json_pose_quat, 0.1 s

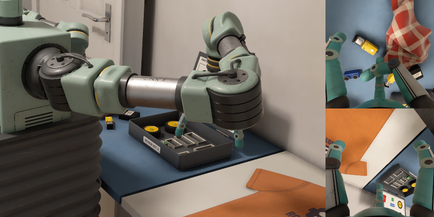R 359 -351 981, 0 0 -100, 0 100 0, 142, tips 0 -82 147, 71 41 147, -71 41 147. L 404 298 835, 14 16 -98, 87 45 19, 65, tips 0 -28 102, 69 -40 146, -12 -7 146. Base. Camera -532 -1134 1494, 63 68 -37, 75 -66 6
{"right": {"position": [0.359, -0.351, 0.981], "rotation": [0.001, 0.000, -1.000, 0.000], "gripper": 0.142, "thumb": [0.000, -0.082, 0.147], "index": [0.071, 0.041, 0.147], "middle": [-0.071, 0.041, 0.147]}, "left": {"position": [0.404, 0.298, 0.835], "rotation": [0.018, 0.513, 0.852, 0.103], "gripper": 0.065, "thumb": [0.000, -0.028, 0.102], "index": [0.069, -0.040, 0.146], "middle": [-0.012, -0.007, 0.146]}, "base": [0.000, 0.000, 0.000]}

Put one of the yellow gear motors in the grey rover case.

{"right": {"position": [0.359, -0.350, 0.981]}, "left": {"position": [0.405, 0.297, 0.808], "rotation": [0.018, 0.511, 0.853, 0.103], "thumb": [0.000, -0.029, 0.102], "index": [0.069, -0.040, 0.147]}}
